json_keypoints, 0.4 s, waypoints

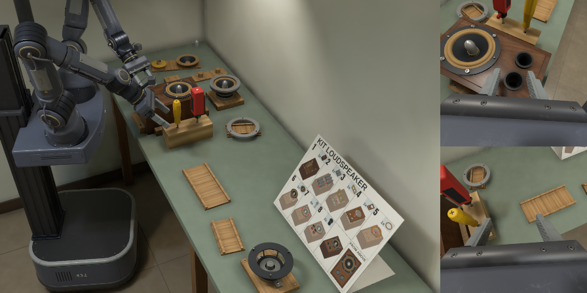R 440 -229 1019, 68 1 -73, 1 -100 0, 80. L 367 76 958, 50 -56 -66, -74 -67 1, 48. Base. Camera 502 -1731 2109, 7 77 -63, 100 -9 0
{"right": {"points": [357.7, -229.5, 1106.7, 439.3, -178.6, 1019.2, 439.9, -279.0, 1018.9]}, "left": {"points": [306.4, 143.2, 1036.8, 341.7, 52.9, 958.5, 391.8, 98.3, 957.9]}, "base": [0.0, 0.0, 0.000]}

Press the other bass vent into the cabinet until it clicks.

{"right": {"points": [357.4, -229.4, 1106.5, 439.2, -178.5, 1019.1, 439.9, -278.9, 1018.9]}, "left": {"points": [326.6, 189.9, 1074.7, 369.0, 98.8, 992.3, 425.7, 180.8, 991.1]}, "base": [-0.1, -0.1, 0.000]}
